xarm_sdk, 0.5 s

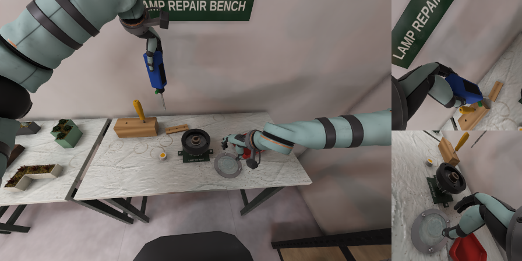R 421 -168 100, 0 0 -100, 84 54 0, 51, tips 13 7 105, 18 70 105, 4 70 105. L 594 80 359, -2 2 -100, -99 14 2, 36, tips 4 -13 103, 18 -59 105, 5 -64 105. Base. Head -4 40. Camera 150 -7 537, 67 -6 -74, -8 -100 1
right.set_servo_cartesian([420.6, -167.6, 99.7, 179.9, 0.1, 123.0])
right.set_gripper_position(534)
right.move_thumb(12.7, 6.8, 104.6)
right.move_index(18.1, 69.7, 105.3)
right.move_middle(3.9, 70.4, 105.4)
left.set_servo_cartesian([593.8, 79.6, 359.3, 178.7, 1.2, -98.1])
left.set_gripper_position(378)
left.move_thumb(4.2, -13.2, 103.4)
left.move_index(18.4, -59.4, 105.2)
left.move_middle(4.5, -63.8, 105.3)
base.move(0.0, 0.0, 0.0)
head.move(-4.4, 40.1)

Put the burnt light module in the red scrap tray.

right.set_servo_cartesian([464.7, -87.2, 142.1, 180.1, 0.0, 123.1])
right.set_gripper_position(487)
right.move_thumb(12.7, 9.3, 104.6)
right.move_index(18.0, 68.0, 105.3)
right.move_middle(3.9, 67.6, 104.9)
left.set_servo_cartesian([594.0, 79.6, 360.1, 178.6, 1.2, -98.1])
left.set_gripper_position(218)
left.move_thumb(11.6, -45.3, 94.4)
left.move_index(17.3, -38.7, 98.4)
left.move_middle(4.3, -50.9, 101.3)
base.move(0.0, 0.1, 0.0)
head.move(-4.3, 40.1)
